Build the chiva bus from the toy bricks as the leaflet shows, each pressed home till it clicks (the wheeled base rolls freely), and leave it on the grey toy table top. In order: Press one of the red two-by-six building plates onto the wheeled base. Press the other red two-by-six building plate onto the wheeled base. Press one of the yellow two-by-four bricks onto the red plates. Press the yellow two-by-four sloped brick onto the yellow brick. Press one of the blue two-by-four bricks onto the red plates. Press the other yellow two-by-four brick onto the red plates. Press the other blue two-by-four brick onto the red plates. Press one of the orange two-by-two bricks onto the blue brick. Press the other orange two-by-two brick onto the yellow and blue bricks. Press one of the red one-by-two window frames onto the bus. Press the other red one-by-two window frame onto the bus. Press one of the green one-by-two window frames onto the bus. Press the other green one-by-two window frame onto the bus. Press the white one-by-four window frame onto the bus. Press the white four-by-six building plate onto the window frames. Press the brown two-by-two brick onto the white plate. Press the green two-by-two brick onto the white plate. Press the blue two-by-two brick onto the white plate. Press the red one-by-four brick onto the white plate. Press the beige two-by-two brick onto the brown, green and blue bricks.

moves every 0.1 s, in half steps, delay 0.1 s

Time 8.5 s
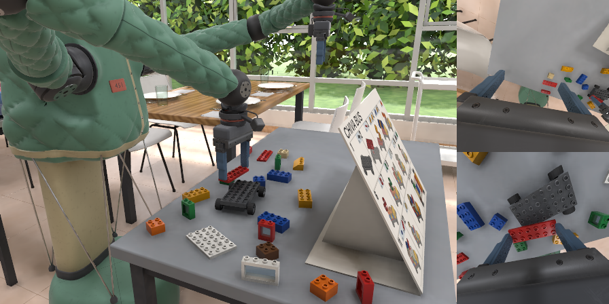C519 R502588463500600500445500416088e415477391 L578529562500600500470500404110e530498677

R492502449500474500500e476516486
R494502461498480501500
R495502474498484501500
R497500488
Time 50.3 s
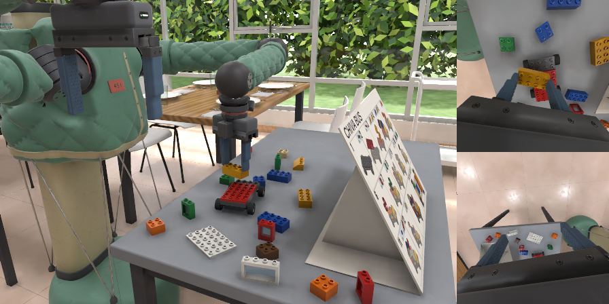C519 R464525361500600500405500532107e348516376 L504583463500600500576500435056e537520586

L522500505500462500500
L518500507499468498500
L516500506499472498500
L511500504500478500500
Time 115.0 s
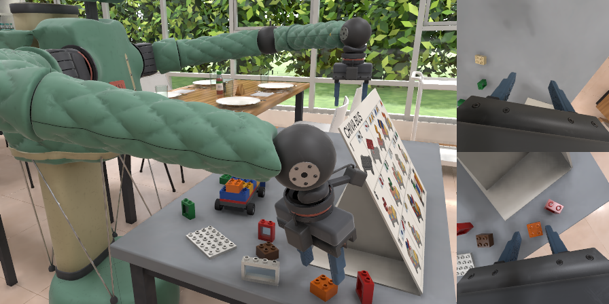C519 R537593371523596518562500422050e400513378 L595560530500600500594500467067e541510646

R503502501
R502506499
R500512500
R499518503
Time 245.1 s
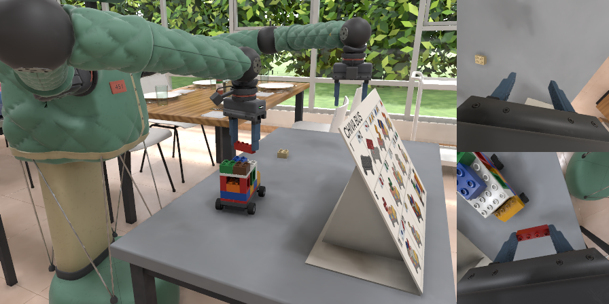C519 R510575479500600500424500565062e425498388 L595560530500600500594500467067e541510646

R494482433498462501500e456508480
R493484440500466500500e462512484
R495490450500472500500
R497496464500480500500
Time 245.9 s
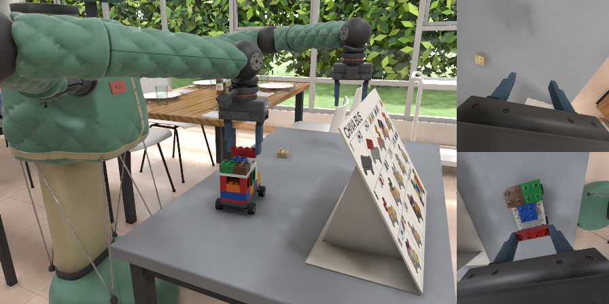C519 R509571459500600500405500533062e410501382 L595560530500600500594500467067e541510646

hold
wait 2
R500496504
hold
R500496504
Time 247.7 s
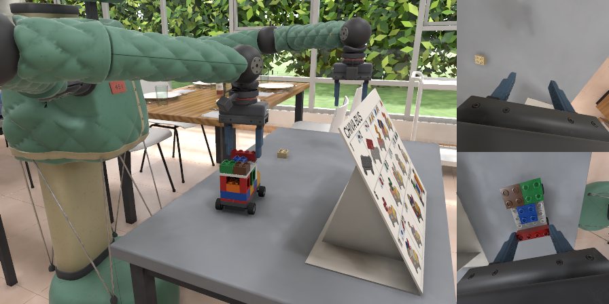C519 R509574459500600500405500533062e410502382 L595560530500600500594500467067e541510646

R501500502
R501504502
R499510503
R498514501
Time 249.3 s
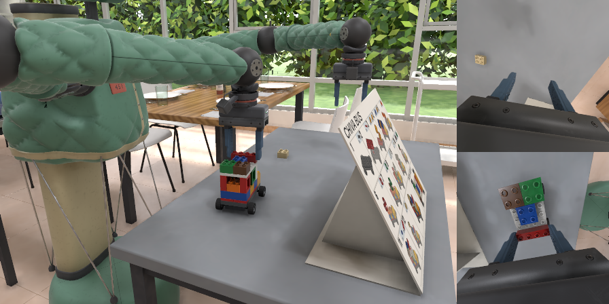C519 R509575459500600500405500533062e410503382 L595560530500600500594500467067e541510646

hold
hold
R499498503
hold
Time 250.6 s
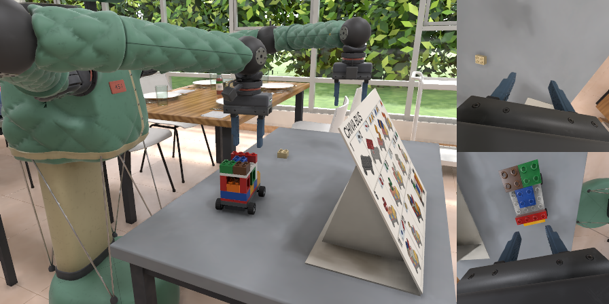C519 R512569467500600500406500533050e416499384 L595560531500600500594500467067e541510646

R540516594500502500500e599494546
R542518599e604498552
R544522603e607500559
R542526604e605506563
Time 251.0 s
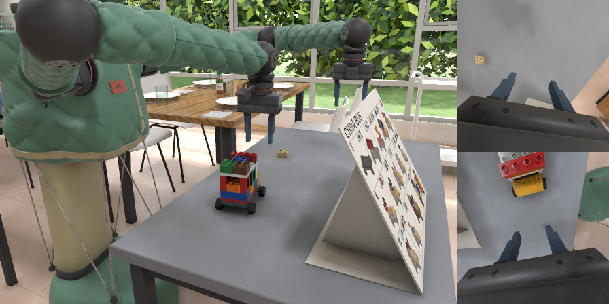C519 R521573486499600500406500534050e435496393 L595560530500600500594500467067e541510646

R543528601499502498500e602512566
R542528599e596514567
R542532599e597518575
R541534598e591522576
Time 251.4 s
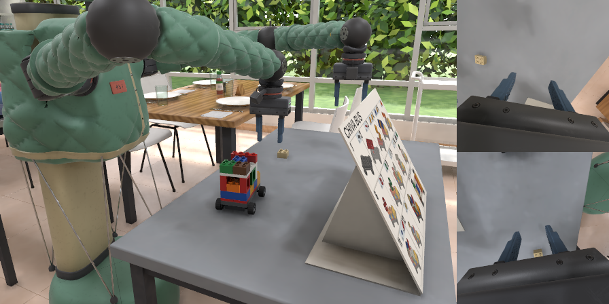C519 R531580507500600499406500534050e455496407 L595560531500600500594500467067e541510646

R540536596502502499500e588530579
R540538594e581532578
R535536583
R527532567
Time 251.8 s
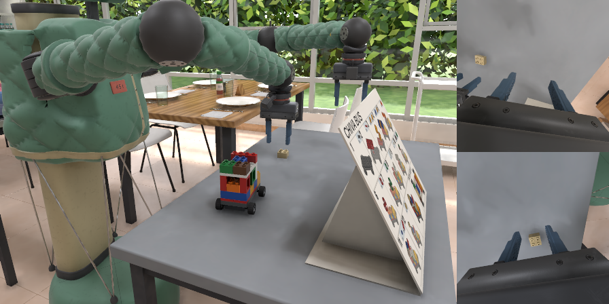C519 R539588527499600500406500535050e472499423 L595560531500600500594500467067e541510646

R519522548
R514518536
R505508517
hold
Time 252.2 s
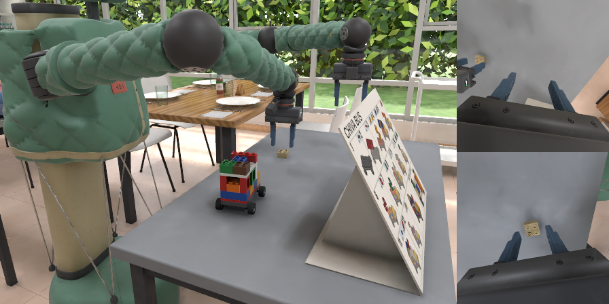C519 R544594537500600500406500535050e481503432 L595560531500600500594500467067e541510646

hold
hold
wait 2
R498498496
hold
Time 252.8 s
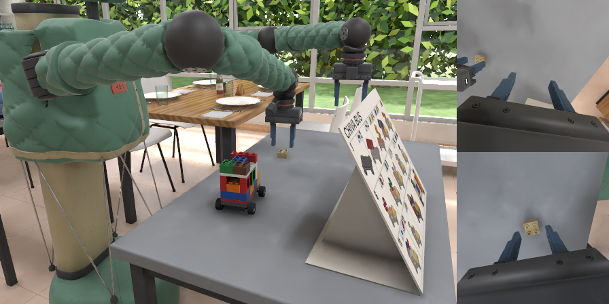C519 R544594537500600500406500535050e481504433 L595560531500600500594500467067e541510646

R497496497
hold
hold
R497498499
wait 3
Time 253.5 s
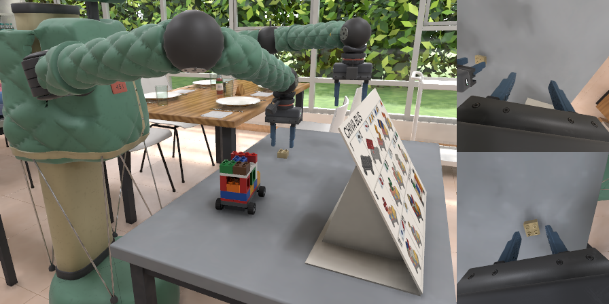C519 R544594537500600500406500535050e481504432 L595560531500600500594500467067e541510646

hold
R500502500
R502508499
R502516499
R502520499
R500520500
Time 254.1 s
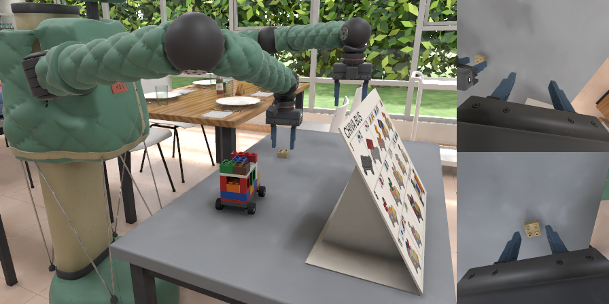C519 R544596537500600500406500535050e481505433 L595560531500600500594500467067e541510646

R497518499
R497512499
R497506499
hold
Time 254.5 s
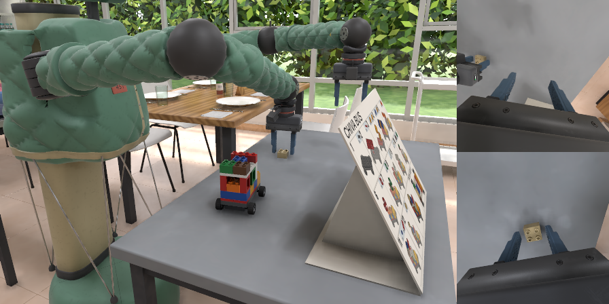C519 R544600537500600500406500535050e482507433 L595560531500600500594500467067e541510646

hold
R498496501500500500470
hold
hold
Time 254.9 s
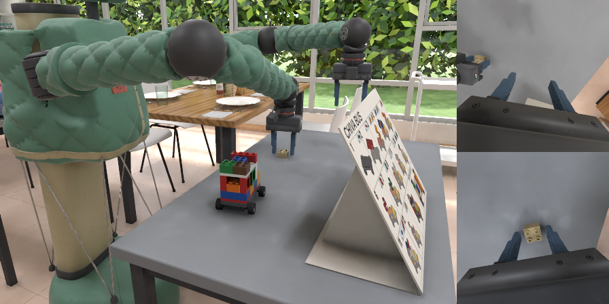C519 R544600537500600500406500535050e482508433 L595560531500600500594500467067e541510646

hold
hold
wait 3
R497488499
R495478494e497492499
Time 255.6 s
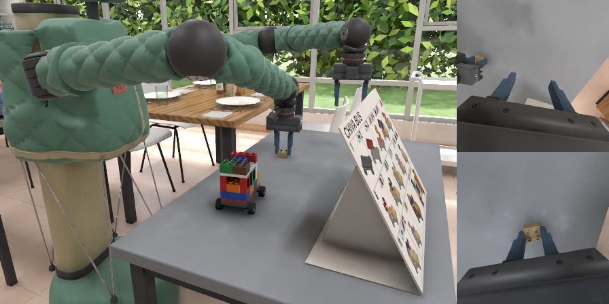C519 R544600537500600500406500535030e482508433 L595560531500600500594500467067e541510646

R487468471
R476464445
R466460428
R462458419
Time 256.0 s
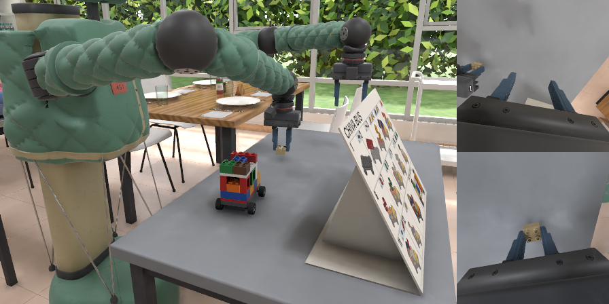C519 R541594529500600500406500535030e478504428 L595560531500600500594500467067e541510646

R460456415
R459454409e433486433
R459452409500498500500e427482434
R457452408
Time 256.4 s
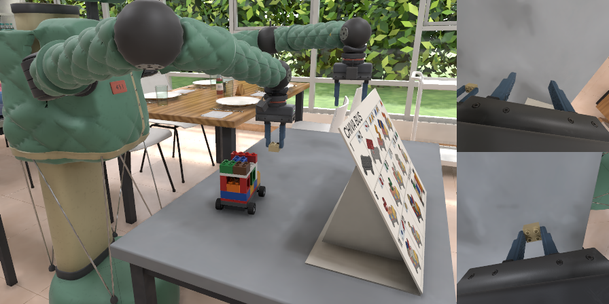C519 R533585511500600500406500535030e464500414 L595560531500600500594500467067e541510646

R456452406
R458452405
R458452407e420496448
R459452409498498501500e420494453
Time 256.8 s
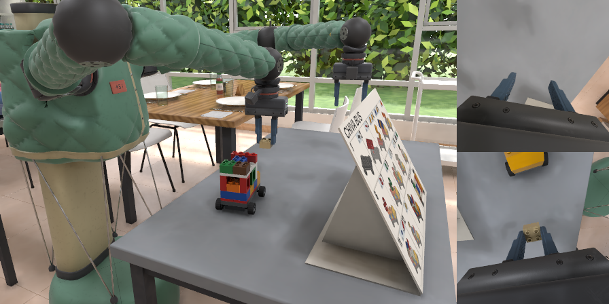C519 R525576492501600501406500534030e445497399 L595560531500600500594500467067e541510646

R457454409e420498457
R458456405e415506457
R456462406e417512460
R457470408e421516465
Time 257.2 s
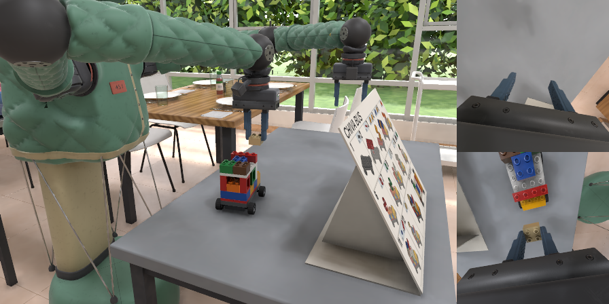C519 R516567472501600500406500533030e425495389 L595560531500600500594500467067e541510646

R458482405e419522466
R458492407500498500500e424524472
R461500417
R466504430
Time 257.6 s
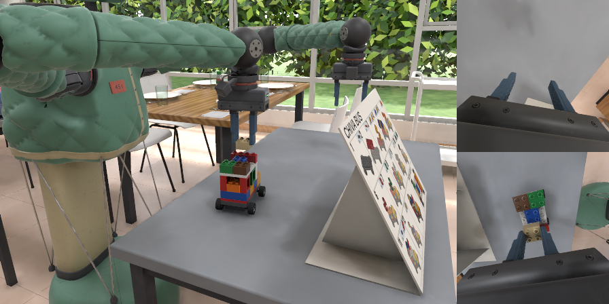C519 R508564452500600501405500533030e406499381 L595560530500600500594500467067e541510646

R475506448498500501500
R485506465
R490502483
hold
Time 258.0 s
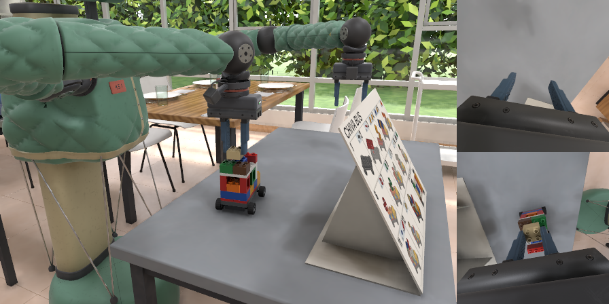C519 R503566442500600500405500533030e395504378 L595560531500600500594500467067e541510646

hold
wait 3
R500496504
hold
hold
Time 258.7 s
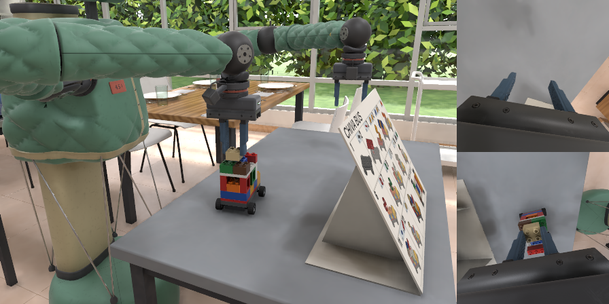C519 R503566442500600500405500533030e394504378 L595560530500600500594500467067e541510646

hold
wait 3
R497502503
R497504503500498500500
R497506503
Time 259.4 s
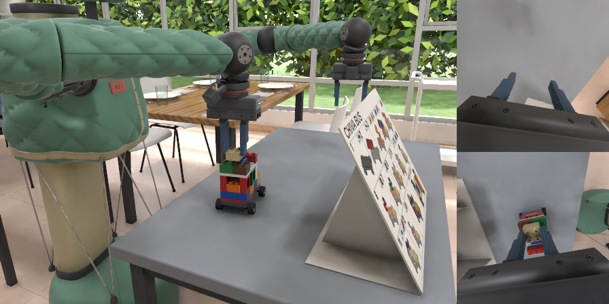C519 R503567442500600500405500532030e394504378 L595560530500600500594500467067e541510646

R499506503
R499506503
R499504503
R501500502
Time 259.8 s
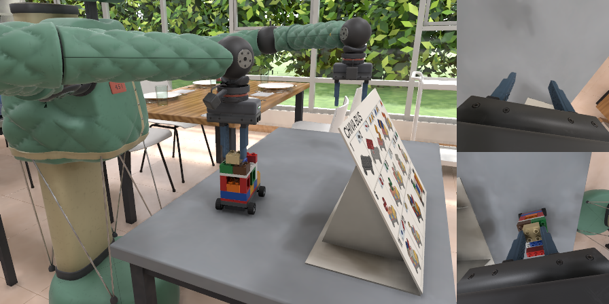C519 R503569442500600500405500532030e394505378 L595560530500600500594500467067e541510646

R501500502
R501504502
R499510503
R500514500
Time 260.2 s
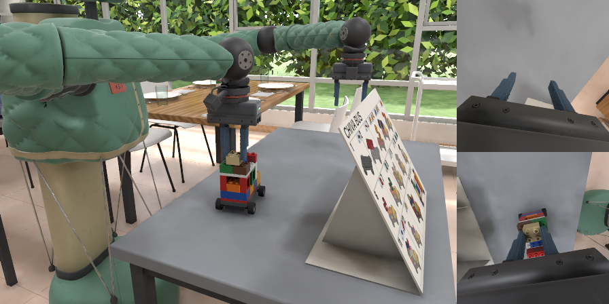C519 R503569442500600500405500532030e395505378 L595559531500600500594500467067e541510646

R500516500
hold
hold
R501510502
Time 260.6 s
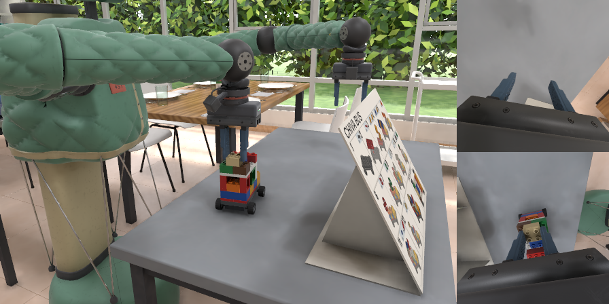C519 R503570442500600500405500532030e395505378 L595560531500600500594500467067e541510646

R500506500e510496502
R500504500
R499502503
R499500503
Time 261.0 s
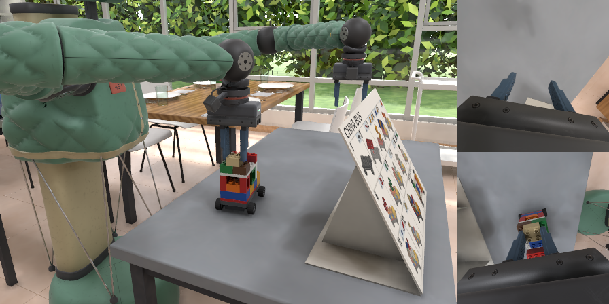C519 R503570442500600500405500532030e395504378 L595560530500600500594500467067e541510645

hold
hold
hold
R499500503500500500512
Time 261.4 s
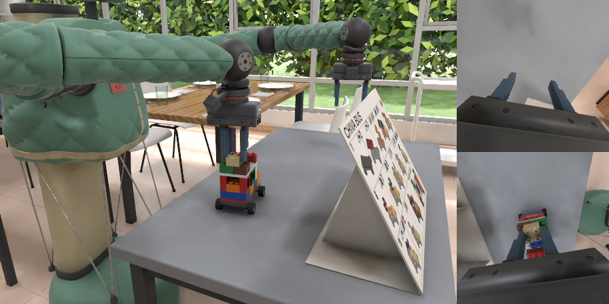C519 R503570442500600500405500532030e395504378 L595560530500600500594500467067e541510646

hold
hold
hold
R500496504
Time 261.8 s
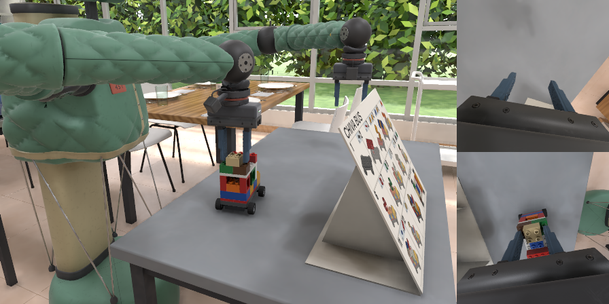C519 R503570442500600500405500532042e395505378 L595560530500600500594500467067e541510646

hold
R499496503
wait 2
R499490503
R499480503
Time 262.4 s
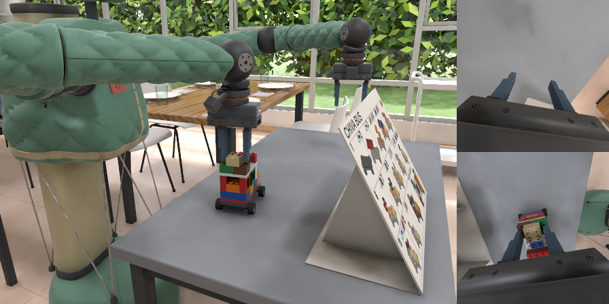C519 R503570442500600500405500532042e395505378 L595560530500600500594500467067e541510646

R499470503
R495462502500500500538
R471456500
R446450498
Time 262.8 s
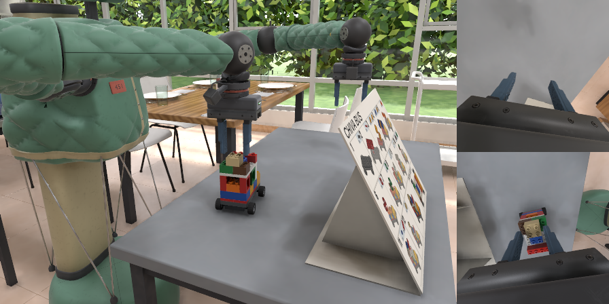C519 R503565442500600500405500532042e394503378 L595560530500600500594500467067e541510646

R425444494
R414444494e431506492
R405448494e425510494
R404452495e421518494
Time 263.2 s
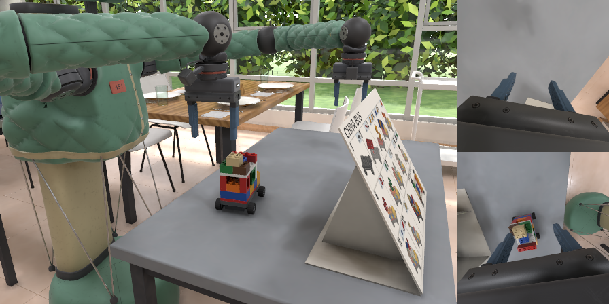C519 R489555441500600500405500532080e381505376 L595559530500600500594500467067e541510646

R412460495
R423468495
R439476496
R456484500
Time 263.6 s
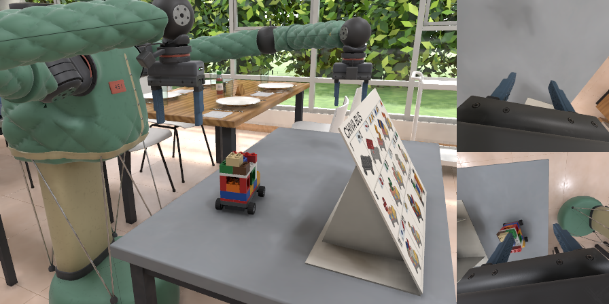C519 R471547439501600500405500532080e364509375 L595560531500600500594500467067e541510646

R477490502
hold
hold
hold
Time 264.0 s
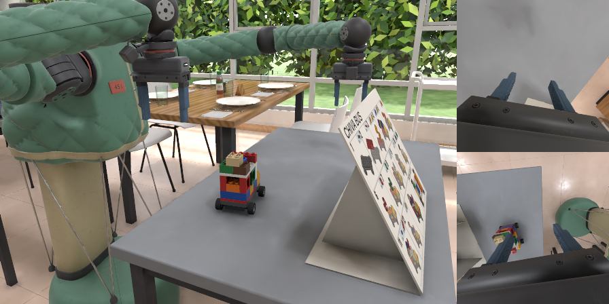C519 R466545439500600500405500532080e359512375 L595560531500600500594500467067e541510646

hold
hold
hold
hold
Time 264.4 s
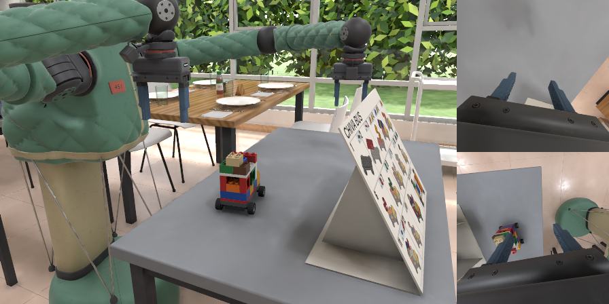C519 R466545439500600500405500532080e359512375 L595560530500600500594500467067e541510646

hold
hold
hold
hold
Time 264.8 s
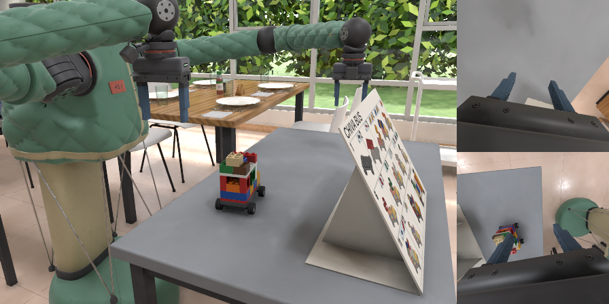C519 R466545439500600500405500532080e359512375 L595560530500600500594500467067e541510646

done
